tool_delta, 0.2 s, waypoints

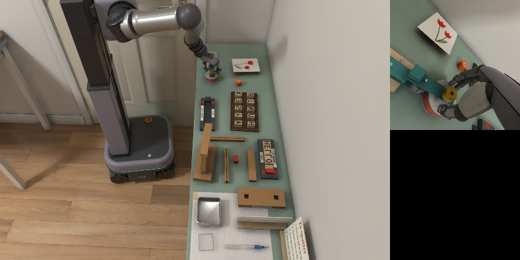R 79 1023 1173, -1 100 1, 97 1 -24, 37, tips 12 14 104, 20 64 105, 5 64 105, -8 34 55. Base. Camera 1075, 0 79 62, 100 0 0

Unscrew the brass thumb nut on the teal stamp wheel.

R500500500499500570501t500500500i500501500m500500500r500500500 B500500500
